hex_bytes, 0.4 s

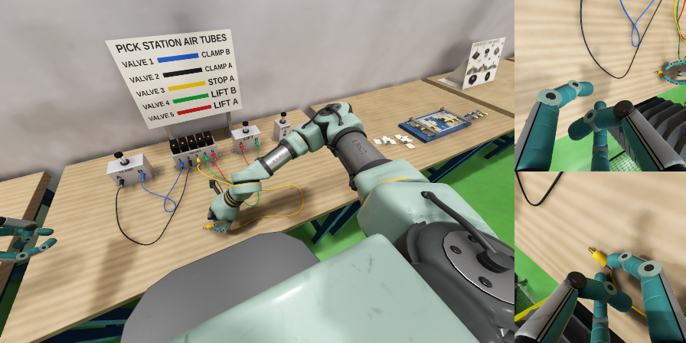R -154 578 249, -53 84 -12, 82 55 19, 28, tips 0 28 102, 17 9 147, -16 10 147. L -524 434 156, 34 86 37, 58 -50 64, 28, tips 0 -28 103, 17 -9 146, -16 -9 146. Base. Head -23 50. Camera 611, 0 77 64, 100 0 0

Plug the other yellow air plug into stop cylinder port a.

7F68088D8800800800CC5800800800800800800800800800800800800800800800CCD800800800800800800800800800800800800800800
